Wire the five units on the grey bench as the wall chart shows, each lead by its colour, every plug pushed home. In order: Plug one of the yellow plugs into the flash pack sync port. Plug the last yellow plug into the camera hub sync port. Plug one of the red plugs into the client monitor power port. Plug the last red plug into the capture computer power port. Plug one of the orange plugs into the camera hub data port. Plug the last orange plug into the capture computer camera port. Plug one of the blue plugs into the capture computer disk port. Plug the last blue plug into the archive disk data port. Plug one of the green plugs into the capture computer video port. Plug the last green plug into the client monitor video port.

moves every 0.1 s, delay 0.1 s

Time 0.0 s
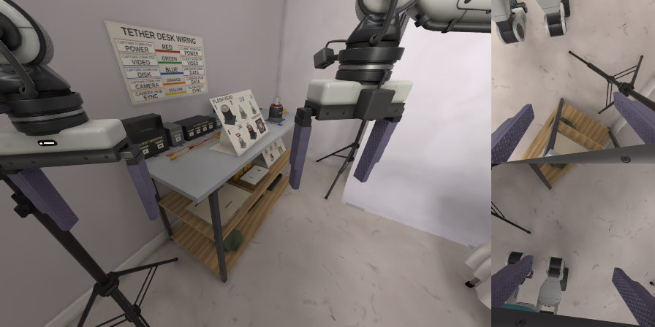C531 R542553316500600500599500514128e605499277 L443565304500600500401500486128e387509255

hold
R500499500 L500498500
R500494500e500494500 L500494500e500494500
R500488500e500488500 L500489500e500488500
R500484500e500483500 L500484500e500483500
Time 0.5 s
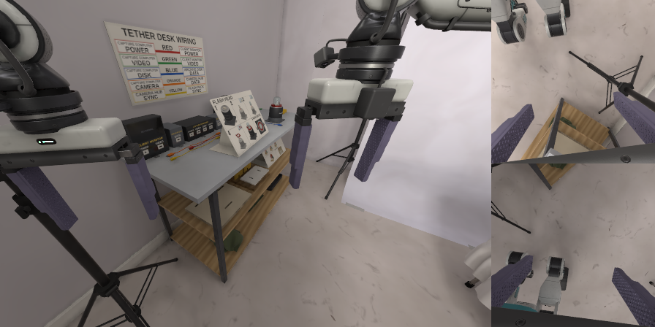C531 R542552316500600500599500514128e605499277 L443564304500600500401500486128e387509255

R500480500e500481500 L500480500e500481500
R500475500e499479500 L500475500e501479500
R500476500e499479500 L500475500e501479500
R500479500e500480500 L500479500e500479500
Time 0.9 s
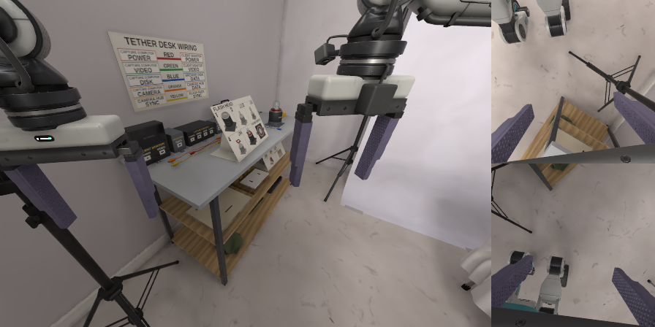C531 R542551316500600500599500514128e605499277 L443563304500600500401500486128e387508255

R500480500e500480500 L500481500e500480500
R500480500e500480500 L500480500e500480500
R500481500e500480500 L500481500e500480500
R500481500e500480500 L500480500e500480500
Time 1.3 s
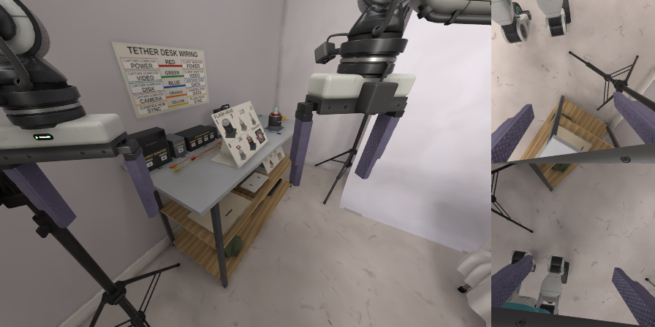C531 R542551316500600500599500514128e605499277 L443563304500600500401500486128e387508255

R500481500e500480500 L500481500e500481500
R500480500e500480500 L500480500e500481500
R500480500e500480500 L500480500e500480500
R500480500e500480500 L500480500e500480500
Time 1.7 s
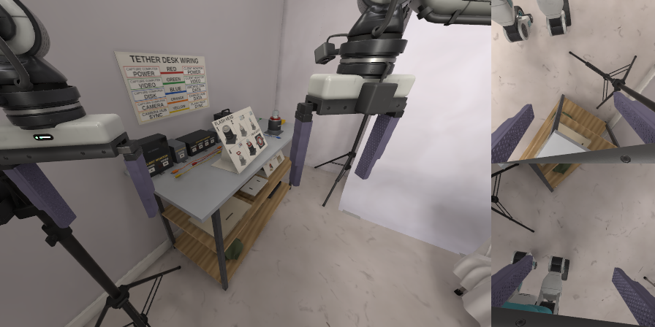C531 R542551315500600500599500514128e605498277 L443563304500600500401500486128e387508255

R500480500e500480500 L500480500e500480500
R500481500e500480500 L500481500e500480500
R500480500e500480500 L500481500e500480500
R500481500e500481500 L500481500e500480500
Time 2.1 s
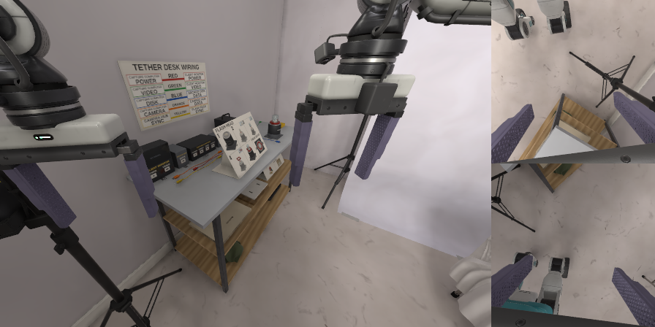C531 R542551315500600500599500514128e605498277 L443563304500600500401500486128e387508255

R500481500e500481500 L500481500e500481500
R500482500e500481500 L500481500e500481500
R500483500e501482500 L500483500e499482500
R500488500e502483501 L500488500e499483500
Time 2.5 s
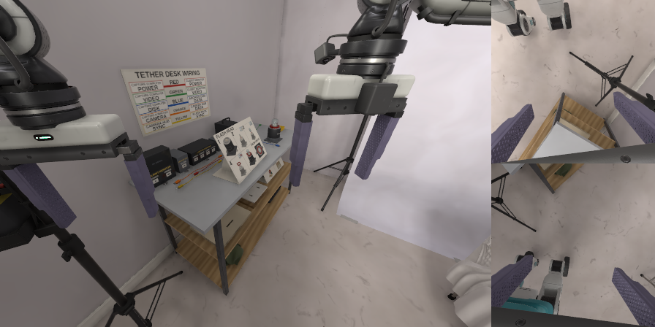C531 R542551315500600500599500514128e605499277 L443563304500600500401500486128e387508255

R500494500e501490501 L500494500
hold
hold
hold
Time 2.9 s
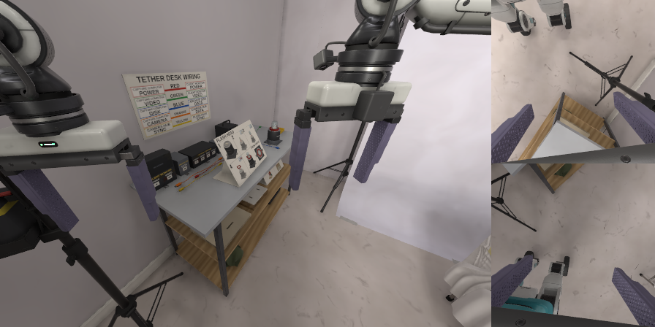C531 R542553315500600500599500514128e605499277 L443565304500600500401500486128e387509255

hold
hold
B500500497
B500500489
B500500478
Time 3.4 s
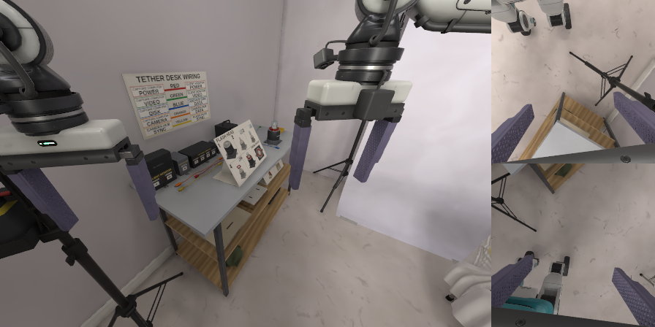C531 R542553315500600500599500514128e606499276 L443565304500600500401500486128e387509256

R502500500 B500500466
L501500501 B500500456
B500500447
L501500500 B500500438
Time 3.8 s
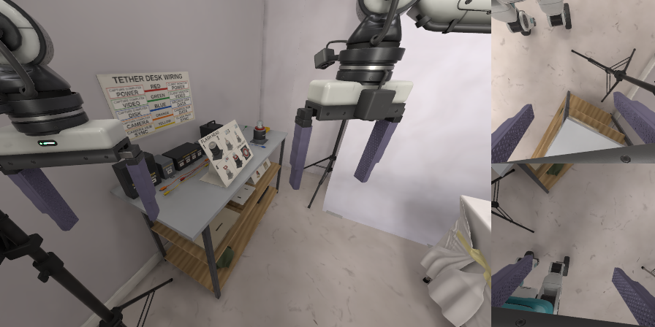C531 R543553315500600500599500514128e607499274 L443565304500600500401500486128e388509258

B500500432
L501499500 B500500427
B500500425
B500500423
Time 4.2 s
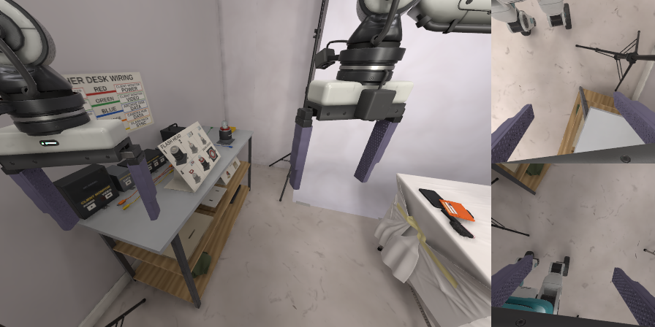C531 R543553315500600500599500514128e607499274 L443565304500600500401500486128e388509259

L500500500 B500500424
B500500427
B500500432
B500500438
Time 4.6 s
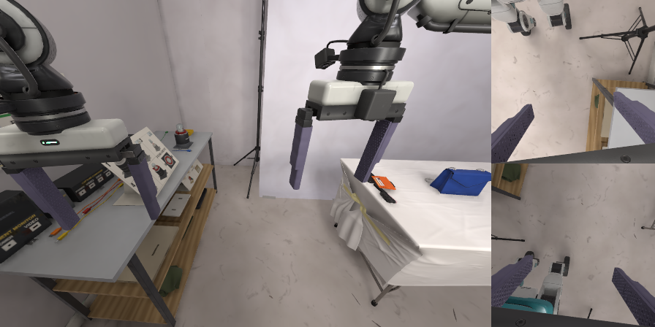C531 R543553315500600500599500514128e607499274 L443565305500600500401500486128e388508259

B500500445
B500500454
L499500499 B500500464
B500500475
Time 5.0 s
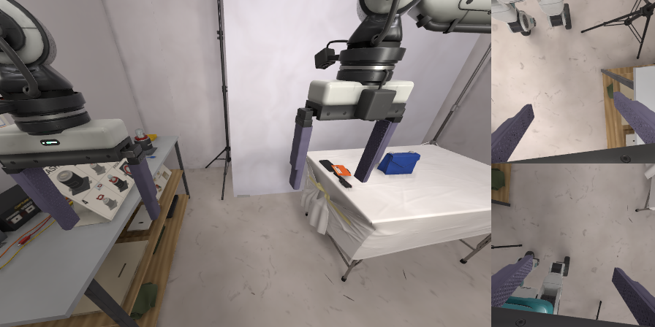C531 R542553315500600500599500514128e606499275 L443565304500600500401500486128e387509257

B500500487
R499500500 L499500500 B502500497
B506500501
R499500501 B513500501
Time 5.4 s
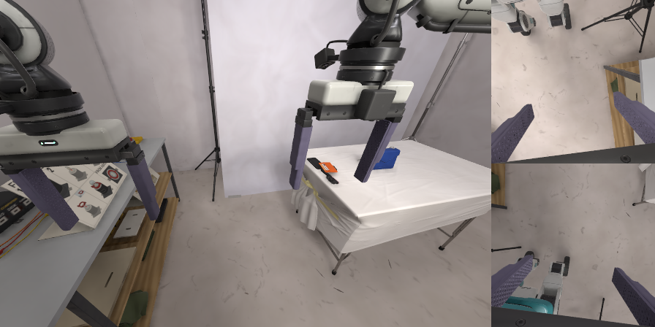C531 R542553316500600500599500514128e605499278 L443565304500600500401500486128e386509256

B520500500
B527500500
B534500500
B540500500
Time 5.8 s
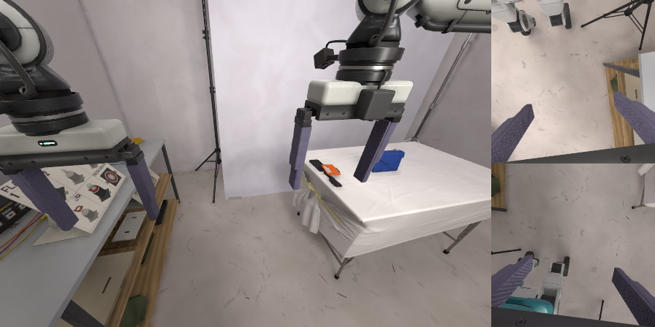C531 R542553316500600500599500514128e605499279 L443565304500600500401500486128e386509258

B545500501
B550500501
B554500501
B559500501
